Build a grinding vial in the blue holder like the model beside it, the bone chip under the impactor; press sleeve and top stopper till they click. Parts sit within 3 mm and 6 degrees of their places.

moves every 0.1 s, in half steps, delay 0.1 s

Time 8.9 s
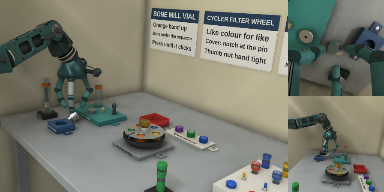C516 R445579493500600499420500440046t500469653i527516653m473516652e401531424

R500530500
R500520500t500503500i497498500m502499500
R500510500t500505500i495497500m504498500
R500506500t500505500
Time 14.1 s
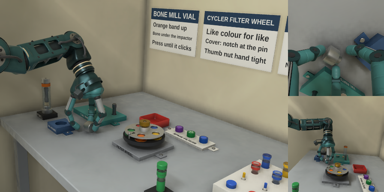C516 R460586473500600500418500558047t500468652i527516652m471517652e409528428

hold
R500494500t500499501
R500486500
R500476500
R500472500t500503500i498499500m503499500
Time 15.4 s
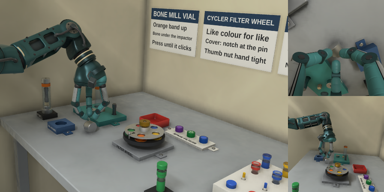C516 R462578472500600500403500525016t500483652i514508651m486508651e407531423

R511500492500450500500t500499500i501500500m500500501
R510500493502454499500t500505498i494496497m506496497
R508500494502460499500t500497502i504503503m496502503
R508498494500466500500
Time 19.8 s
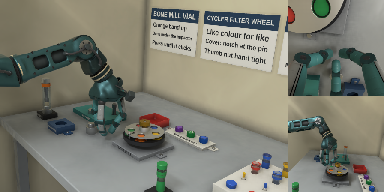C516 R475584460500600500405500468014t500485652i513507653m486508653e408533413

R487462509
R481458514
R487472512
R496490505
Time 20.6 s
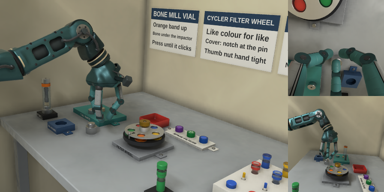C516 R473575463500600500405500468014t500485652i513507653m486508652e409533414

R479500518500494500500t500491500i508504500m493504500
R466500528500490500500t500486500i512507500m488507500
R459500532500488500500t500487500i511507500m489507500
R464500529500488500500t500492500
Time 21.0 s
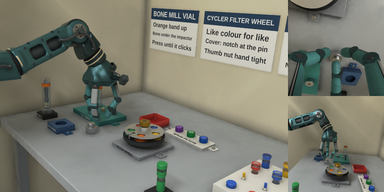C516 R469575466500600500407500464028t500477652i519511652m481511652e407533415

R474502522500490500500
R487502512
hold
hold
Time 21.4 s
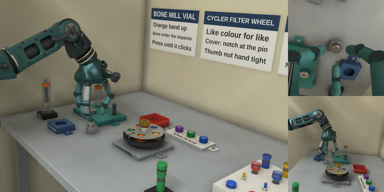C516 R463575471500600500410500457044t500469652i526515653m474515652e405534415

R500506500
R500516500
R500528500
R500534500
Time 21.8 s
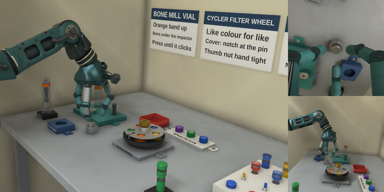C516 R463577471500600500409500457045t500469652i526515653m474515652e405534415

R500536500
R500532500
R500524500
R500514500
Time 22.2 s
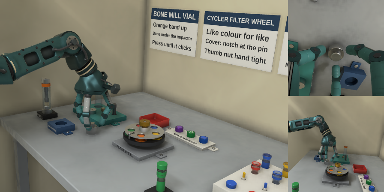C516 R463584471500600500409500458045t500469652i526515653m474515652e404534415

hold
hold
hold
R499502498t500505500i496497500m504498500
hold
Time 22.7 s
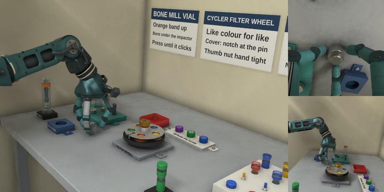C516 R463586471500600500409500458044t500469652i526515653m474515652e404534414

R500502500t500505500i496497500m504498500
Rt500505500i495497500m504497500
Rt500505500m504498500
Rt500505500i495497500m504497500
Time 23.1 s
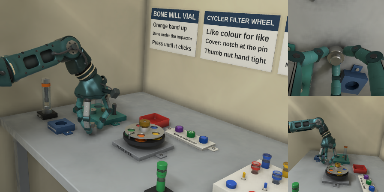C516 R463586471500600500409500458032t500476652i521512653m478513653e404534414

Rt500501500i499499500m501500500
R497498500t500508496i489494494m511494495
R487486502500498500500t500516492i479488488m520488489
R469470505500496500500t500522489i473484483m527484483
R448456511500492500500
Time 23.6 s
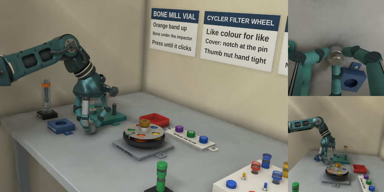C516 R461584471500600500410500457028t500478652i519511652m480511652e403534414

R431454511500490500500
R425468513500490500500
R427488512500490500500
R441500511501490502500
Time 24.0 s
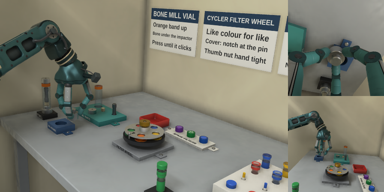C516 R446577474501600500413501450027t500478652i519511652m481511652e398536412

R460508507500494503500
R481506504
hold
hold
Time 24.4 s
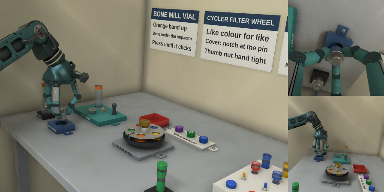C516 R439578475500600500415500447027t500478652i519511652m481511652e394536409

hold
R500502500
R500506500
R502512499
R502514499
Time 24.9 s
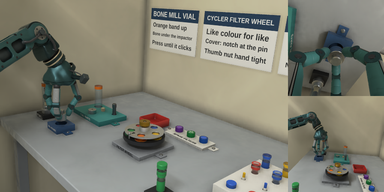C516 R439579475500600500415500447027t500478652i519511652m481511652e394536409

R500514500
R500512500
R500510500
R500510500
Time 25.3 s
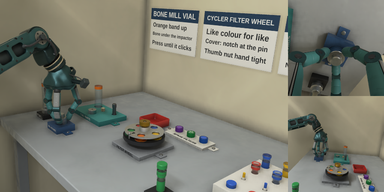C516 R439582475500600500415500447027t500478652i519511652m481511652e394537409

R500508500
R500506500t500515493i480489489m520489489
Rt500505498i493496497m507496497
Rt500499500i501500500m499500500
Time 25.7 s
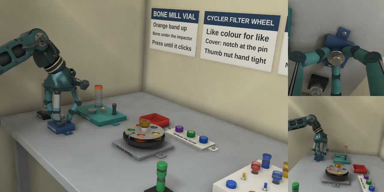C516 R439583475500600500415500447029t500477652i520511652m480512652e394537409

Rt500499500
Rt500498500i501501500m499501500
Rt500498500i502501500m498501500
Rt500494500i505503500m495503500
Rt500494500i507504500m494503500
Ri507504500m494504500
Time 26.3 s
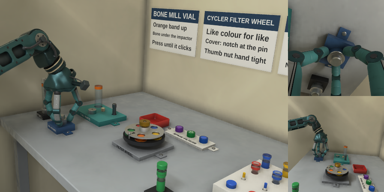C516 R439583475500600500415500447035t500474652i522513652m477513652e394537409

Ri506503500m495503500
hold
hold
hold
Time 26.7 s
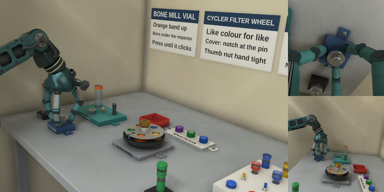C516 R439583475500600500415500447048t500470652i529517652m471517652e394537409

R500486500
R500470500i500500501m500500501
R502458503i498499500m502499500
R506458508500498500500
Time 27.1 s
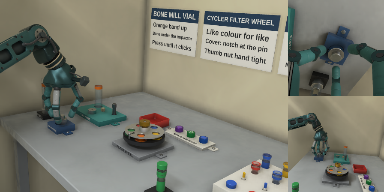C516 R439579475500600500415500447049t500470652i530517652m471517653e394537409

R521470525i498499500m502499500
R538486544500498500500t500502500i498499500m502499500
R551498562t500508500i494496500m507496500
R560500575500496500500t500505500i495497500m504497500
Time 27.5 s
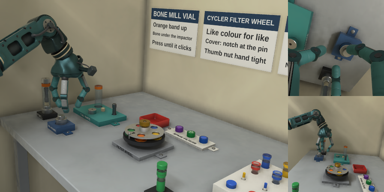C516 R445574482500600500416500446044t500471652i527516652m473516652e398535416

R565500582t500505498i492495497m508495497
R566500580502496499500t500501500i499499500m501499500
R563500576t500503501i497498501m503498501
R554502567502498499500
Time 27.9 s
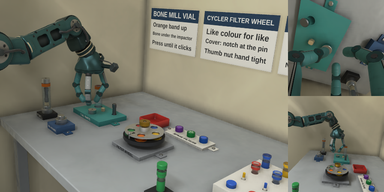C516 R459574499499600500417499444031t500476651i521512651m479512651e409526432

R539504550502498499500i497498501m503498501
R526506533t500508497i490494496m510494496
R513504515t500501500i498499500m502499500
hold
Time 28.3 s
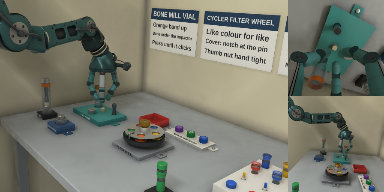C516 R467575509499600500418499443019t500482651i515509651m485509651e417516443

hold
hold
R500512500
R500522500
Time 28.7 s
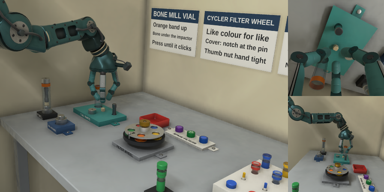C516 R467575509500600501418500443023t500480653i517510653m483510653e417516443

R500530500
R500534500
R500528500
R500518500
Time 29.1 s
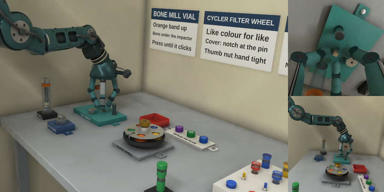C516 R467582509500600500418500443023t500480653i517510653m483510653e418516444

R500508500
hold
hold
R500502500t500503500i497498500m503498500
Rt500505500i495497500m505497500
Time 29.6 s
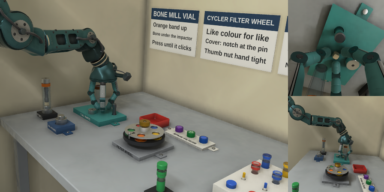C516 R467584509500600500418500443023t500480653i517510653m483510653e418515444

Rt500505500
Rt500505500i495497500m505497500
Rt500505500i495497500m505497500
Rt500505500i495497500m505497500
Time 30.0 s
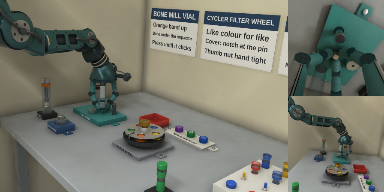C516 R467584509500600500418500443013t500485653i513507653m487507653e418515444

Rt500503498i495497497m505497497
R500500500t500508496i489494493m511494493
R496486498t500512492i484491488m517490488
R492470493t500513493i483490489
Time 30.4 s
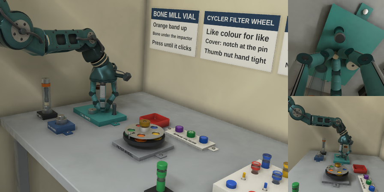C516 R467584509500600500418500443009t500486653i511506653m489506653e418515444

R479456475499498498500i484491490
R464452454497496500500
R448466436498494501500
R438484426501494502500
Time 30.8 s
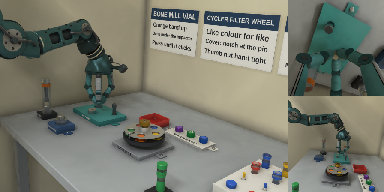C516 R463575504500600500419500442008t500487652i510506652m490506652e413522438

R434496420500494500500
R433500418498492501500
R436502423498492501500
R445502431498494501500
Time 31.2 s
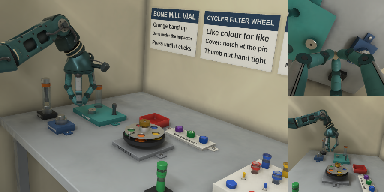C516 R449573487500600501422501438008t500487652i510506652m490506652e402532421

R459500448
R474500467498498501500
R487502485
hold
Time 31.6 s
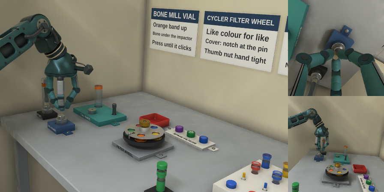C516 R440573476500600500423501436008t500487652i510506652m490506652e395536410

hold
hold
R499504498500498500500
R499508498500496500500
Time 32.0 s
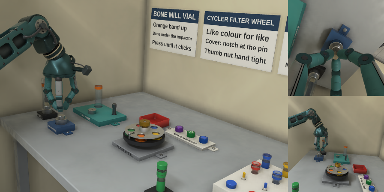C516 R439573475500600500424500435008t500487652i510506652m490506652e395536409

R499510498500496500500
R499510498500496500500i486490491m515490490
R500512500
R500512500
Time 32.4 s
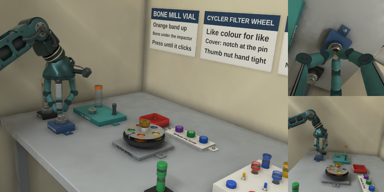C516 R439575475500600500426500433008t500487652i510506652m490506652e394537408

R500514500
R500516500
R499516498i486490490m515490490
R500512500i486490491m515490491
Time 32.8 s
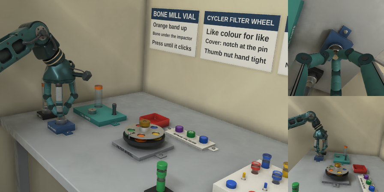C516 R439578475500600500426500433007t500487652i510506652m490506652e394537408

R500510500i486490491m514490490
Ri486490491m514490490
R499504498i486490491m514490490
R499502498t500510495i489492493m511492493
R500502500t500503498i496497498m504497498
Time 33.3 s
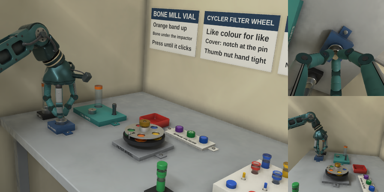C516 R439578475500600500426501433008t500487652i510506652m490506652e394537408

Rt500499500i501500500m499500500
Rt500499500
Rt500498500i501501500m499501500
Rt500498500i502501500m498501500
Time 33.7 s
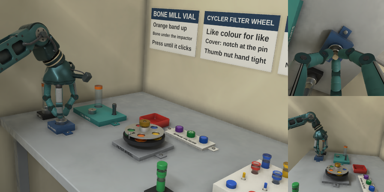C516 R439578475500600500426500433011t500485652i512507652m488507652e394537408

R500500500t500494500i506503500m494503500
hold
Rt500497500
Rt500499500
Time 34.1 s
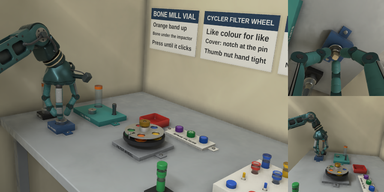C516 R439578475500600500426500433022t500480652i516509652m484509652e394537408

hold
R500500500
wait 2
R503486500i501501500m499501500
R506472505
R522468516500502500500
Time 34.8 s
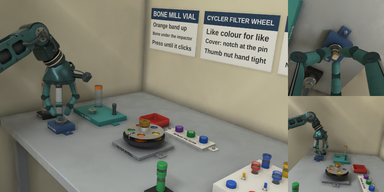C516 R439577475500600500426500433024t500479652i518510652m482510652e394537408

R537474527500504500500
R553486538500504500500
R564496547500506500500
R575500554500508500500
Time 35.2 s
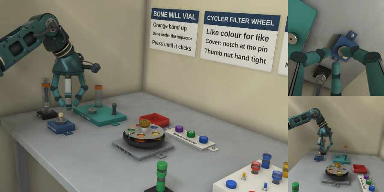C516 R446572481500600500424500435026t500479652i518511652m481511652e400534416

R579498556500508500500
R579498556500506500500
R575500554502506499500
R568500549502506499500
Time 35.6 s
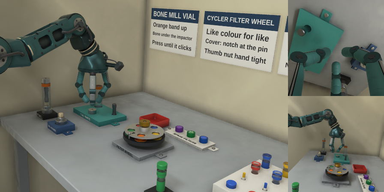C516 R463572493499600499421499439026t500479652i519511652m481511652e412527429

R558500542502506499500
R542508531
R529520519500502497500
R513528508
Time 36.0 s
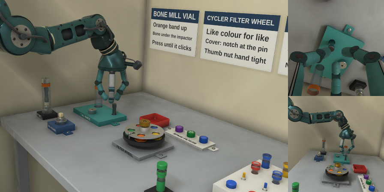C516 R476573502499600500419499442026t500479652i519511652m481511652e421517439

R502530503
R498518501
hold
hold
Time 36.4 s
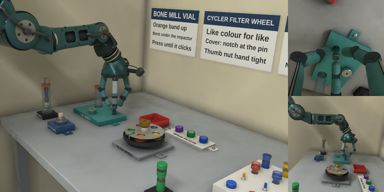C516 R477578503500600500418500442026t500479652i519511652m481511652e423515441

R500502500t500502500i498499500m502499500
R500504500t500505500i496498500m504498500
hold
Rt500505500i496498500m504498500
